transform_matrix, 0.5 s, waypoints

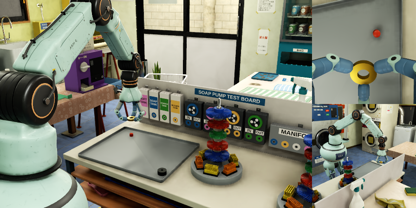R 559 149 851, -1 0 -100, 79 -61 -1, 34, tips 0 -26 132, 21 12 131, -21 12 132. Base. Camera -434 -653 1359, 78 53 -33, 56 -83 -2
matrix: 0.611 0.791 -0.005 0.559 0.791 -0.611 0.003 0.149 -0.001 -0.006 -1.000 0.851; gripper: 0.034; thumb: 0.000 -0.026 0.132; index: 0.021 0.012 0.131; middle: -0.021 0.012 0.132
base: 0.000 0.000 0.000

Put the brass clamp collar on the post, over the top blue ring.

matrix: 0.857 0.515 -0.012 0.541 0.515 -0.857 0.004 -0.026 -0.008 -0.010 -1.000 0.946; gripper: 0.020; thumb: 0.000 -0.024 0.131; index: 0.019 0.010 0.130; middle: -0.018 0.010 0.130
